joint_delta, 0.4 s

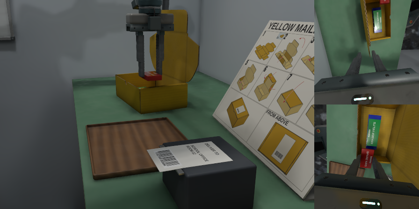R joints 72 14 -90 88 73 -85 -4, 595 3 119, -1 -1 -100, 98 -20 -1, 44. L joints 77 21 -67 58 71 -102 -66, 758 215 246, -7 1 -100, -99 15 7, 39. Torso joints 837. Base. Camera 118 -777 290, 52 81 -29, 84 -54 -1

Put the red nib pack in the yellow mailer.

R483365492304485538414498 L500500500500500500501500 B500500500
